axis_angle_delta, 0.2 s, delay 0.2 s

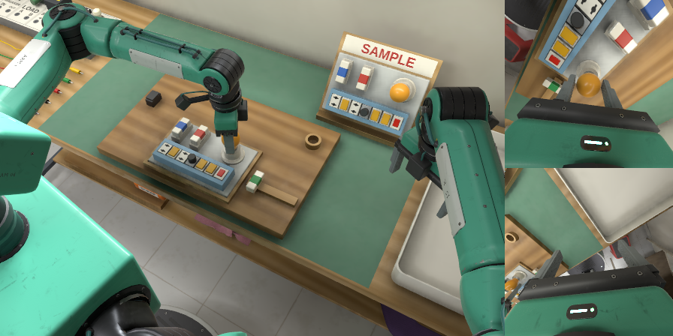R 604 -361 219, 0 1 -100, -28 -96 -1, 110. L 542 61 106, 0 0 -100, 77 64 0, 51. Camera 68 -448 942, 43 40 -81, 64 -77 -4

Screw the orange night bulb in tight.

right position: 0.0 0.0 0.0
left position: 0.1 -0.1 0.0; rotation: 0.00 0.00 1.00 51.6
